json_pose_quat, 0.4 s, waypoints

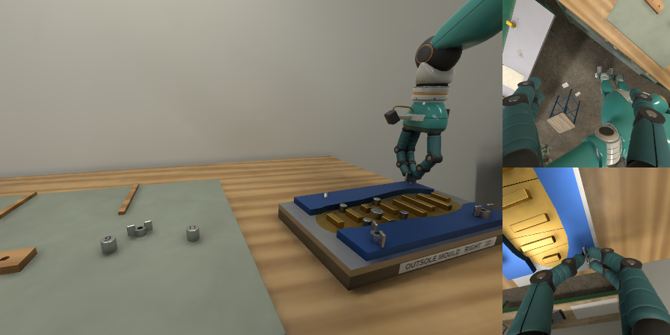R 271 -684 912, 1 -1 -100, 76 -65 1, 6, tips 0 -11 145, 12 10 146, -12 13 147. L 327 330 1317, 0 0 -100, 0 -100 0, 126, tips 0 75 145, 12 -74 147, -12 -74 147. Base. Head -46 16. Camera 173 -67 1066, 67 -69 -28, -72 -70 0
{"right": {"position": [0.271, -0.684, 0.912], "rotation": [0.006, 0.909, 0.417, 0.000], "gripper": 0.006, "thumb": [0.000, -0.011, 0.145], "index": [0.012, 0.010, 0.146], "middle": [-0.012, 0.013, 0.147]}, "left": {"position": [0.327, 0.330, 1.317], "rotation": [0.002, 1.000, 0.000, 0.002], "gripper": 0.126, "thumb": [0.000, 0.075, 0.145], "index": [0.012, -0.074, 0.147], "middle": [-0.012, -0.074, 0.147]}, "base": [0.000, 0.000, 0.000], "head": [-0.799, 0.280]}

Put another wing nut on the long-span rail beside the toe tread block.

{"right": {"position": [0.271, -0.684, 0.922], "rotation": [0.005, 0.908, 0.419, 0.000], "gripper": 0.119, "thumb": [0.000, -0.072, 0.147], "index": [0.012, 0.068, 0.148], "middle": [-0.012, 0.067, 0.148]}}
